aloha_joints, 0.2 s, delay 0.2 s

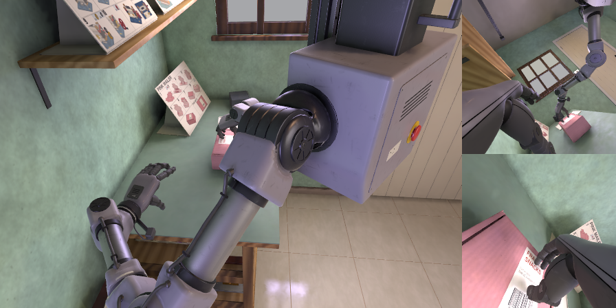R joints 31 -2 60 5 -49 -43, 679 -252 898, 23 -29 -93, 83 56 2, 39, tips 15 20 124, 23 74 125, 5 74 125, -13 74 122, -34 74 110. L joints -10 51 107 138 -52 -88, 421 243 1058, 34 -71 -61, -26 56 -79, 96, tips 15 12 123, 26 -105 124, 5 -106 126, -16 -107 122, -40 -102 103. Torso joints 567. Base. Camera -214 554 1653, 60 -55 -58, -69 -72 -4
[-0.171, 0.894, 1.862, 2.417, -0.907, -1.543, 1.00, 0.015, 0.012, 0.123, 0.026, -0.105, 0.124, 0.005, -0.106, 0.126, -0.016, -0.107, 0.122, -0.040, -0.102, 0.103, 0.545, -0.039, 1.052, 0.085, -0.847, -0.743, 0.40, 0.015, 0.020, 0.124, 0.023, 0.074, 0.125, 0.005, 0.074, 0.125, -0.013, 0.074, 0.122, -0.034, 0.074, 0.110, 0.567, 0.000, 0.000, 0.000]

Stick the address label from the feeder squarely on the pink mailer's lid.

[-0.171, 0.894, 1.862, 2.416, -0.908, -1.542, 1.00, 0.015, 0.012, 0.123, 0.026, -0.105, 0.125, 0.005, -0.106, 0.126, -0.016, -0.107, 0.122, -0.040, -0.102, 0.103, 0.561, -0.044, 1.040, 0.077, -0.851, -0.738, 0.40, 0.015, 0.021, 0.124, 0.023, 0.073, 0.125, 0.005, 0.074, 0.125, -0.014, 0.074, 0.122, -0.033, 0.075, 0.110, 0.567, 0.000, 0.000, 0.000]
